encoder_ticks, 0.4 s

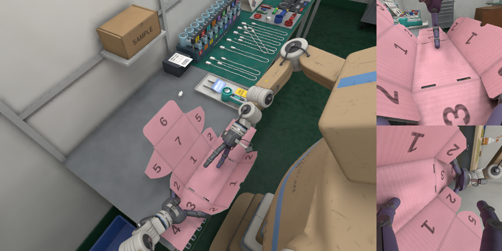R joints 79 39 -112 117 -7 -6 69, 347 -2 879, 14 85 -50, 9 49 87, 126, tips 0 -75 145, 0 74 147. L joints 55 43 -80 80 -41 41 114, 361 107 821, -14 -92 -35, -98 17 -5, 126, tips 0 99 128, 0 -97 132. Torso joints 462. Base. Camera 179 316 1644, 37 -45 -81, -82 -56 -7
2952,2493,778,3376,1968,1976,2830,126,0,-75,145,0,74,147,2676,2533,1139,2959,1580,2519,3348,126,0,99,128,0,-97,132,462,0,0,2048

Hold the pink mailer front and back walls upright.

2937,2494,773,3365,1979,1981,2813,126,0,-95,135,0,74,147,2579,2579,1208,3085,1679,2391,3467,126,0,97,131,0,-99,130,461,0,0,2048
